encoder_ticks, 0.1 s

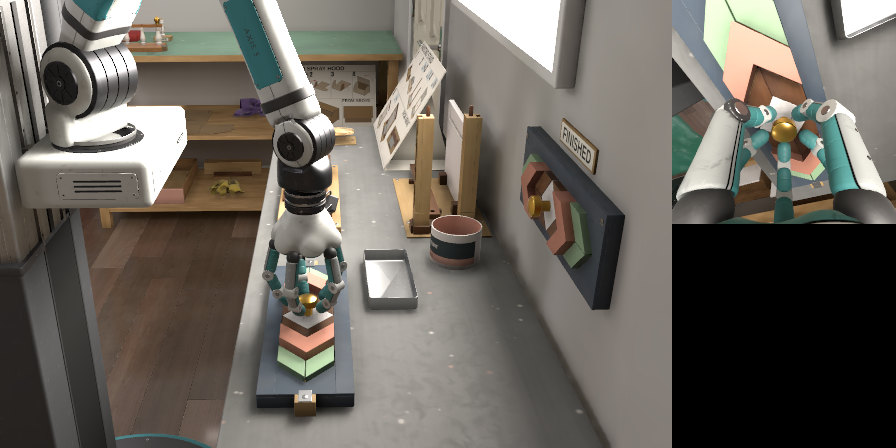R joints 28 25 130 0 24 49, 403 -183 62, 0 0 -100, 24 -97 0, 40, tips 0 -28 146, 27 -9 146, 16 23 146, -17 23 147, -26 -9 146. Torso joints 717. Base. Camera 437 -1163 622, 1 91 -41, 100 -1 0
2367,2336,3531,2044,2323,2601,40,0,-28,146,27,-9,146,16,23,146,-17,23,147,-26,-9,146,717,0,0,2048

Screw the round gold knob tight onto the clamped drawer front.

2368,2336,3531,2043,2324,2305,41,0,-29,146,27,-8,146,17,23,146,-17,24,146,-26,-9,146,717,0,0,2048
